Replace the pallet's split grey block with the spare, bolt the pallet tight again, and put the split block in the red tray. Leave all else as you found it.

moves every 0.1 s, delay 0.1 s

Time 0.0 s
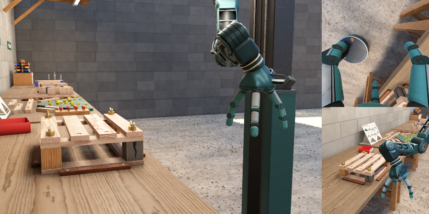C507 R567542474500600500402500478148t500416653i573542653m427542653e559491535

hold
R498501502500502500500t500506500i495497500m505497500
R494502504499505501500t500512500i490494500m510494500
R490503507499509502500t500511500i490494500m510494500
R487504511499512502500t500509500i491495500m509495500
R486503514498515502500t500506500i491495500m509495500
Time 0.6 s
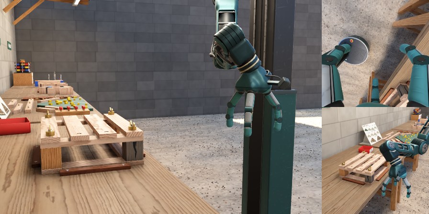C507 R564543476498600499401498487128t500428653i562536653m438536653e559494537

R485502516498517502500t500505500i491495500m509495500
R485501517499517501500t500505500i491495500m509495500
R485499517499517501500t500507500i491495500m509495500
R486497517499517501500t500508500i491495500m509495500
R486496518499517500500t500508500i490494500m510494500
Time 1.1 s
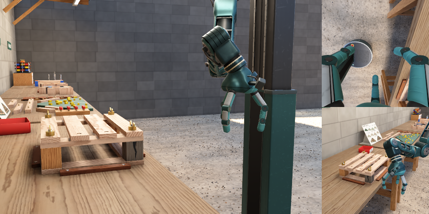C507 R556544484495600497402496518101t500438653i549528653m451528653e557502549

R487494517499517500500t500508500i490494500m510494500
R487491517499517500500t500508500i490494500m510494500
R488490516500517499500t500508500i495497500m505497500
R488489516501517498500t500509500i495497500m505497500
R488487515501517498500t500512500
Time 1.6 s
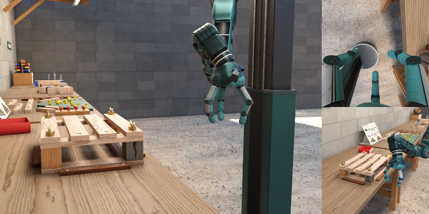C507 R549539493496600498413497549073t500450653i537521653m463521653e557507560

R488486514501517498500t500503499i494497499m506497499
R489487513501516498500t500511497i483490495m517490495
R491488512501514498500t500504500i499500500m501500500
R493490509501511499500t500508499i495497498m505497498
R495493506500508499500t500499501i508505502m492505502
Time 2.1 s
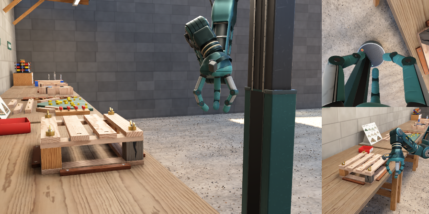C507 R544532500499600500430500572050t500463652i527516651m473516651e555509564

R497496504500505499500
hold
hold
R500500500
hold
B504500497
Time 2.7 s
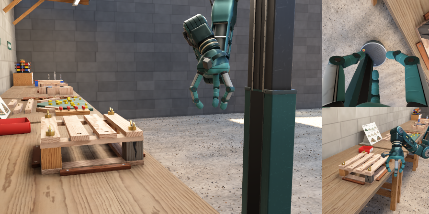C507 R543531502500600500435500576060t500462652i533519653m467519653e555509565

B515500491
B530500481
B543499473
B553498466
R494501500 B559498464
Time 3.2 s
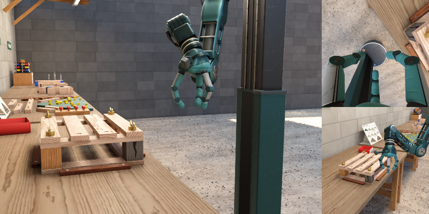C507 R524531502500600500439500579060t500462652i533519653m467519653e543509565

B560498465
B556498466
B548499470
B538499478
B524499486
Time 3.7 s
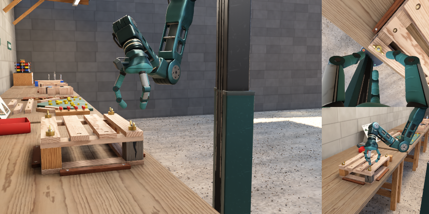C507 R485531506501600500449501586060t500462652i533519653m467519653e509509566

hold
hold
hold
hold
hold
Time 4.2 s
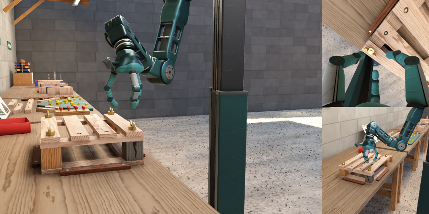C507 R479531507500600500451500587060t500462652i533519653m467519653e502509567

hold
hold
hold
hold
R503503503500498500500
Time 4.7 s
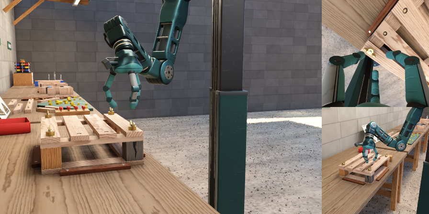C507 R478531507500600500451500587060t500462652i533519653m467519653e502509567

R503508508500497500500
R505517517
R508524522
R509529520
R505528513500500501500
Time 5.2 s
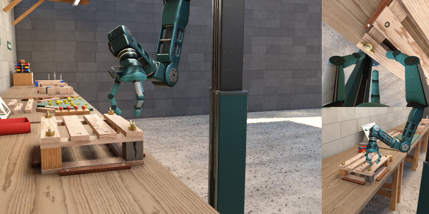C507 R481539514500600500449500586060t500462652i533519653m467519653e507511574

R497518510
R488506508
R477500501
R472499491
R482499478
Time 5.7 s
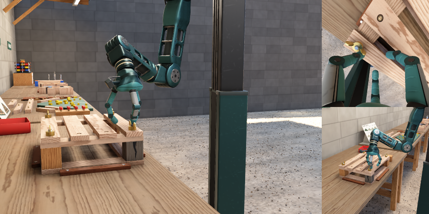C507 R475545517500600500448500586060t500461652i533519653m467519653e509512578

R497499469
R515500474
R528500487t500496501
R530500507
R522500524t500496501
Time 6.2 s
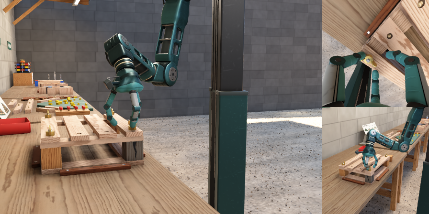C507 R479545507500600500449500586059t500463652i533519653m467519653e506511572

R503499531
R485499528
R472500512t500502500
R469500493t500504499
R479500476t500505499
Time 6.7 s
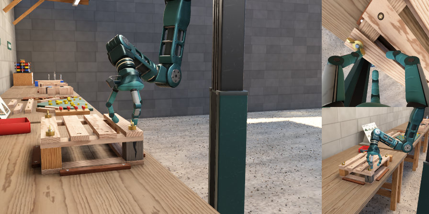C507 R476545518500600500449500586063t500458653i533519653m467519653e509513578

R494499468t500504499
R513499473t500501500
R528500486t500498501
R531500506t500497501
R523500522t500496501
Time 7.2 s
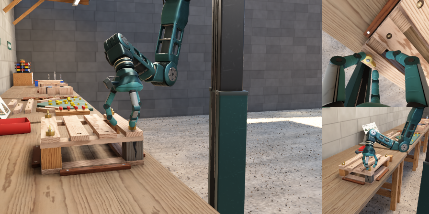C507 R479545507500600500449500586058t500464652i533519653m467519653e506511571

R505499530
R486499528
R473500513
R469500495t500503499
R478500478
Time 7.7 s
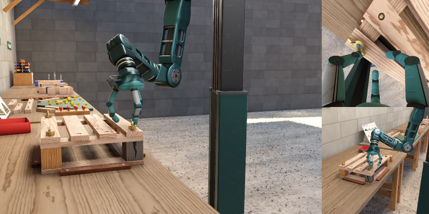C507 R476544518500600500449500586062t500459653i533519653m467519653e509513578

R492500469t500503499
R512499472
R527499484
R530500504t500497501
R524500521t500497501
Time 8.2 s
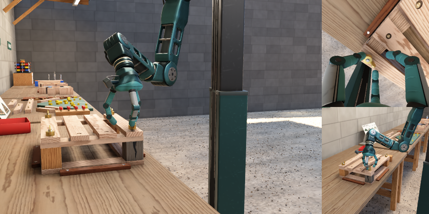C507 R479544507500600500449500586059t500464652i533519653m467519653e506511571

R507499530t500497501
R488499529t500499500
R473500515
R468500497t500503499
R477500479t500504499
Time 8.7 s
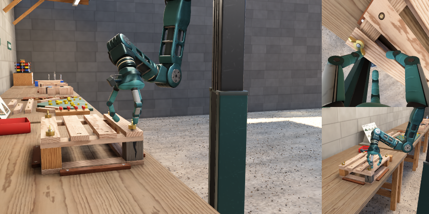C507 R476544518500600499449500586062t500458653i533519653m467519653e510513578

R492500469
R511500471t500501500
R526499483t500498501
R531499503t500497501
R525500520t500497501
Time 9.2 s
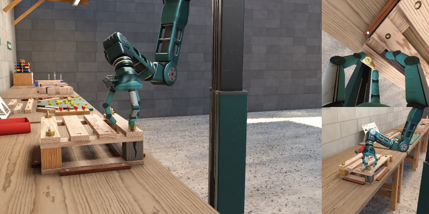C507 R479544507500600500449500586059t500464652i533519653m467519653e506511571

R508500530t500497501
R489500530
R474500515
R468500498t500503499
R476500480
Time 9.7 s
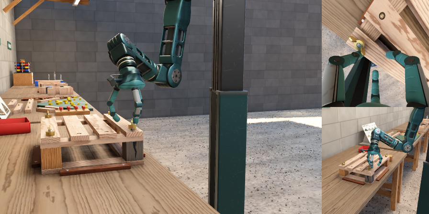C507 R476544518500600499449500586062t500459653i533519653m467519653e510513578

R492500470
R511500473
R525499484
R524499496
R515499504
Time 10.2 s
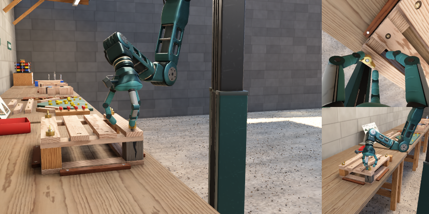C507 R478544507500600500448500586060t500461652i533519653m467519653e505511571

hold
R500500501
hold
hold
R504504494t500503500i497499500m503499500
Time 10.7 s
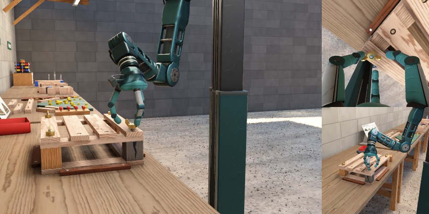C507 R481544508500600500449500586060t500461652i533519653m467519653e508511573

R506507488t500508500i493496500m507496500
R505505490t500512500i490494500m511494500
Rt500512500i489494500m511494500
Rt500512500i489494500m511494500
Rt500512500i489494500m511494500
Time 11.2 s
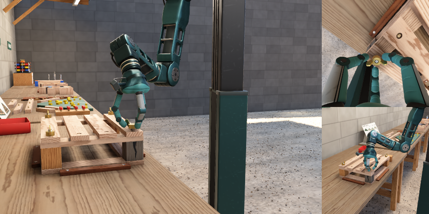C507 R482546505500600500449500586035t500475652i523513653m478513653e508511571

Rt500502500i497498499m503498499
Rt500505497i492496496m507496496
Rt500507496i488493493m510494494
Rt500506497i490494495m508495496
Rt500505498i489494495m509495496
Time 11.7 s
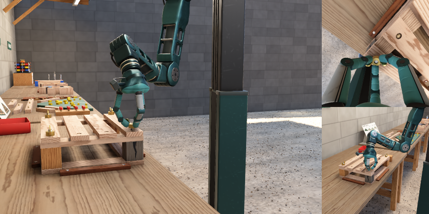C507 R482546505500600500449500586019t500484651i517510652m485509651e508511571

Rt500504498i490494495
Ri489494495
Rt500506498i488493494m511494495
Rt500507497i486492493m512493493
R501498500i485492492m513493493
R500488500i485492492m513493493
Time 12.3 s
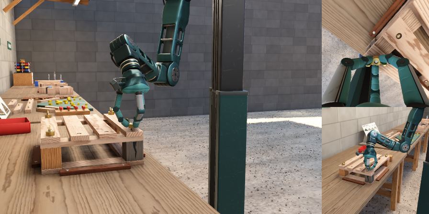C507 R482546505500600500449500586018t500484651i517510652m485508651e508511571

R501477499i485492492m513493493
R501475490t500503499i490495495m509496496
R502479479m509496496
R503487464m509496496
R503495454i490495495m509496495
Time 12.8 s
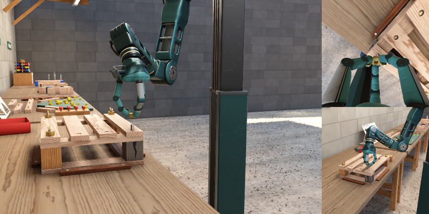C507 R483536500500600500449500586019t500484651i516509652m485509651e505509565

R504507453500501500500t500504498i489495495m510496495
R504520458t500505497i488494494m512495494
R503534468t500507497i486493493m513494493
R502544478i485493493m514494493
R500550487i485493492m514494493
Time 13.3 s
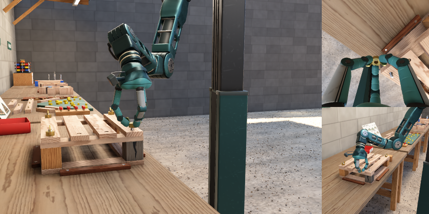C507 R485543478500600501449499586018t500484651i516509652m485509651e502502551

R500552492i485493493m514494493
R500549496499501500500i485493493m514494493
R500543499i485493493m514494493
R499531501i485493492m514494493
R499519501i485493492m514494493
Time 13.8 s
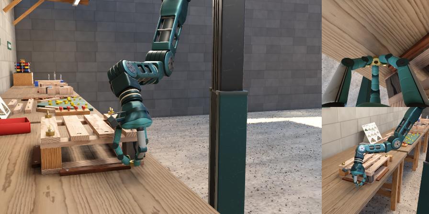C507 R485568474500600501450499587018t500484651i516509652m485509651e502501548

R499509500i485494492m514494493
R500503501t500503499i489496495m510497496
Ri489496495m510497496
Ri489496495m510497495
R500500500t500502499i492497497m508497497
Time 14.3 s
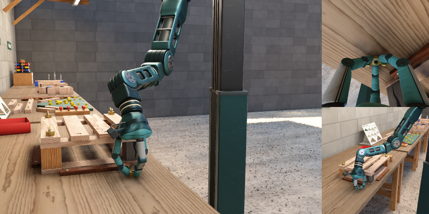C507 R485574474500600500450500587019t500484651i516509652m485509651e502500548

Rt500501500i497499499m503499499
R500499500t500499500i501500500m499500500
Rt500499500m499501500
Rt500498500i501501500m499501500
Rt500497500i502501500m498501500
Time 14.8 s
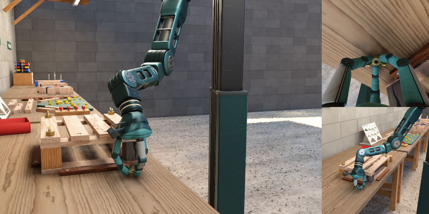C507 R485573474500600500450500587022t500483651i518510652m483510652e502500548

R500497500t500493500i505503500m495503500
R500487500t500488501i510506500m490506500
R499473500t500484501i514508500m486508500
R497459501t500487500
R493449502500501500500t500492500
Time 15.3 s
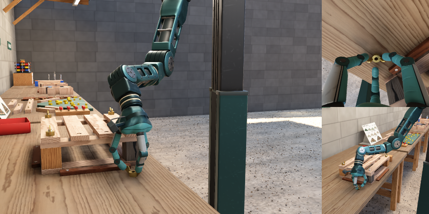C507 R485568474500600500450500587044t500470652i527516652m474515652e502501549

R485447504500503500500
R476450506500505500500
R464458508501507500500
R455467510501508500500
R449478511501509500500
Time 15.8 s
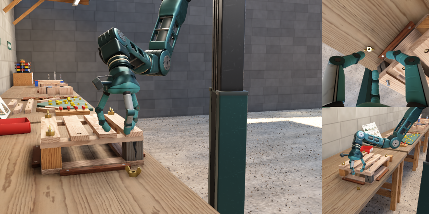C507 R475542476499600499456500590060t500462652i533519652m468519652e498500549

R447486512500510500500
R445493513500510500500
R444497513500510500500
R444499513500510500500
R447500512500510500500
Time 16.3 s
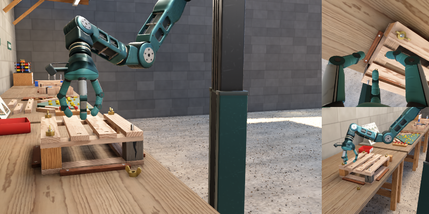C507 R446535483500600500473500596060t500462652i533519652m468519652e483493548

R455500510500509501500
R467500507500506501500
R483500504500503501500
R495499502
hold
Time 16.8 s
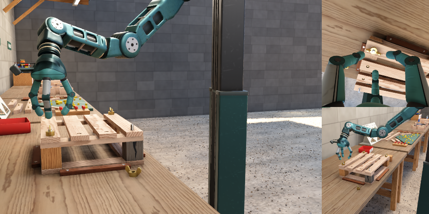C507 R425535487500600500486500599060t500462652i533519652m468519652e472485548

R501500500
hold
hold
hold
R504507513
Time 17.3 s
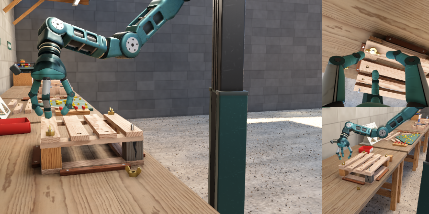C507 R425535487500600500486500599060t500462652i533519652m468519652e472485548

R507515525
R508524526
R505527520
R497519515
R488507510
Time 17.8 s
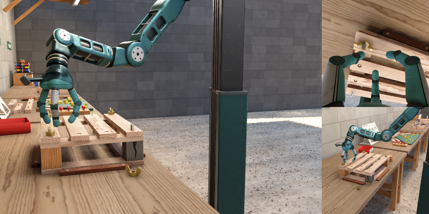C507 R428544497500600500486500599060t500462652i533519652m468519652e477493556

R478500501
R473499491
R481499479
R495499471
R514500474t500497501m499500501
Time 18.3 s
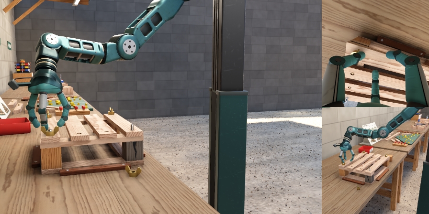C507 R419545497500600500486500599059t500463652i534519652m468519652e469485552

R528500485
R531500505t500496501
R523499522
R505499531
R487500529
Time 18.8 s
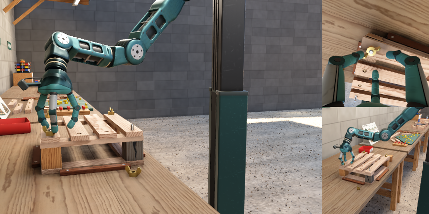C507 R429545492499600500486500599062t500459653i534519652m467519653e477492553

R473500514t500503499
R469500497t500504499
R477499480t500504499
R490499470t500503499
R510500472
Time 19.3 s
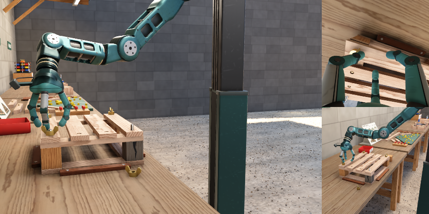C507 R419545496500600500486500599060t500463652i534519652m467519653e470486553

R526500482t500498501
R531500501t500496501
R526499518
R509500529
R491500530
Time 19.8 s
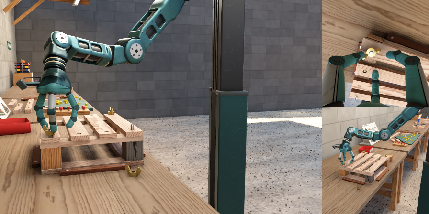C507 R429545492499600500486500599061t500460652i534519652m467519653e477492553

R476500518t500502500
R469500502
R474499483t500503500
R486499471t500502500
R506499471
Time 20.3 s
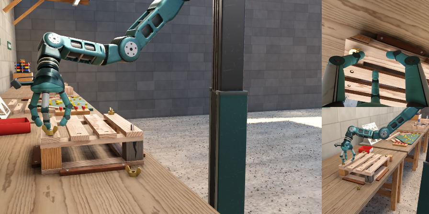C507 R421545498500600500486500599061t500462652i534519652m467519653e470487553

R523500479
R531500497t500497501
R528499515
R513500528t500498500
R495500531
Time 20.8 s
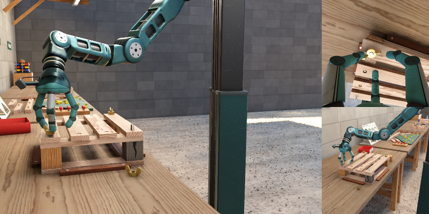C507 R429544491499600500486500599061t500461653i533519652m467519653e476491552

R478500521t500502499
R469500505
R473499486t500504499
R483499473t500503500
R502499470
